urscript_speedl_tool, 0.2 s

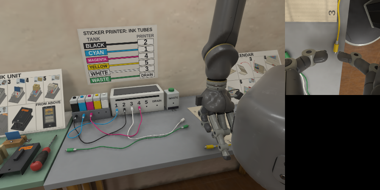R 231 350 474, 1 100 -3, 15 -3 -99, 19, tips 0 -22 157, 30 119 162, 0 20 160, -30 125 157. Base. Camera 405, -2 36 93, 100 6 0

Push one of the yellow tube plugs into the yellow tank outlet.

speedl(in_tool([0.025, 0.025, 0.049, -0.01, -0.02, 0.15]), a=5)
rq_move(223)
set_thumb([0.000, 0.000, 0.000])
set_index([0.000, 0.007, -0.004])
set_middle([0.000, 0.000, 0.000])
set_ring([0.000, 0.000, 0.000])
set_base([0.000, 0.000, 0.00])
